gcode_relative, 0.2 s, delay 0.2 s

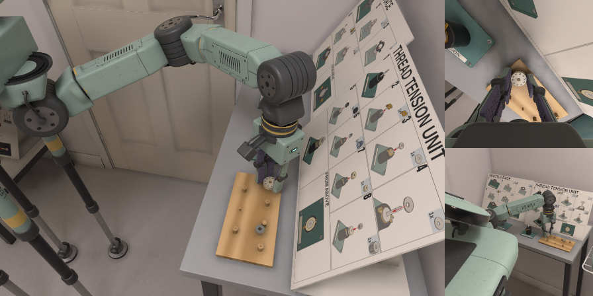R 750 -187 35, 0 0 -100, 54 -84 0, 29. Camera 642 -589 529, 1 71 -70, 100 -4 -2

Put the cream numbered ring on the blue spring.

G91 G1 X0.2 Y4.2 Z24.9 A0.0 B0.0 C0.0 S24.3
